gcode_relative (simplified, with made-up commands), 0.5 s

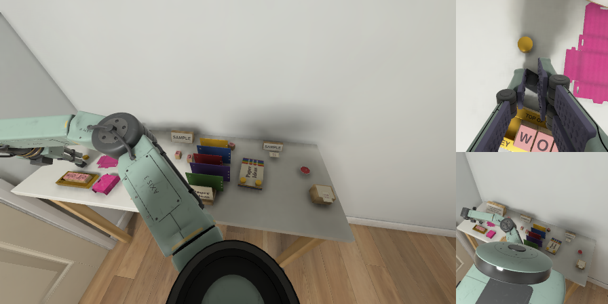R 601 642 56, 48 15 -86, 29 -96 0, 13. Base. Camera 237 6 503, 70 5 -71, 7 -100 0

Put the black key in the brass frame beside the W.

G91 G1 X-2.3 Y2.0 Z20.4 A1.7 B-0.5 C17.3 S0.2
